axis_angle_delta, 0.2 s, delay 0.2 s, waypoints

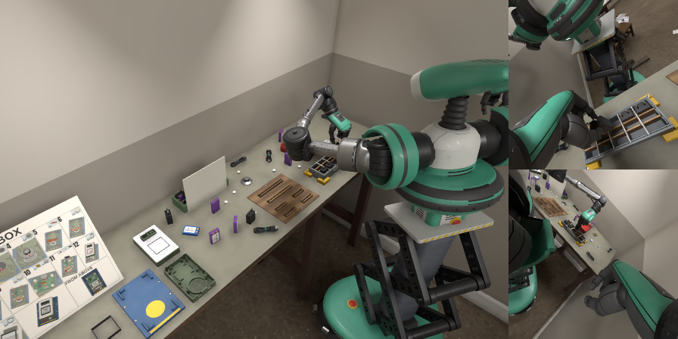R 211 -331 322, 1 0 -100, 71 71 0, 3, tips 15 34 124, 16 60 125, 6 43 74, -10 40 66, -22 39 60. L 443 137 117, 0 0 -100, 83 56 -1, 7, tips 16 -31 124, 17 -61 126, 7 -45 63, -10 -43 56, -22 -42 51. Base. Camera -658 815 964, 76 -21 -62, -27 -96 0

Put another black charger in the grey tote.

right position: 0.0 0.1 0.0; rotation: 0.45 -0.55 0.70 0.3; gripper: 0.3; thumb: 0.0 0.1 0.0; index: 0.0 0.0 0.0; middle: 0.0 0.1 0.0; ring: 0.0 0.0 0.0; little: 0.0 0.0 0.0
left position: -1.7 0.4 -2.3; rotation: 0.06 0.21 -0.98 4.6; gripper: 0.0; thumb: 0.2 -1.7 -0.5; index: 0.2 1.6 -0.6; middle: 0.0 0.0 0.0; ring: 0.0 0.0 0.0; little: 0.1 0.1 0.1
base: 0.0 0.0 -0.1
